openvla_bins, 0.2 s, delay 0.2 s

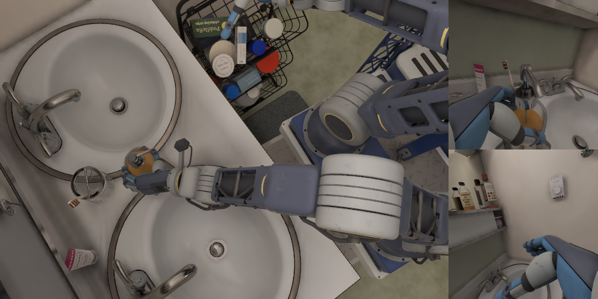R -28 -240 644, -75 60 29, -62 -78 2, 81, tips 13 -10 103, 18 89 104, 3 90 105, -11 90 102. L -192 29 850, -44 -49 75, 83 -54 14, 61, tips 13 -4 105, 17 -76 106, 3 -78 105, -11 -76 102. Camera 964, 1 -23 -97

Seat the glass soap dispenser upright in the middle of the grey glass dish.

128 128 128 128 128 128 255 128 128 128 128 128 128 128 128 128 128 128 128 128 127 132 121 131 127 144 128 128 128 128 128 128 128 128 128 128 128 128
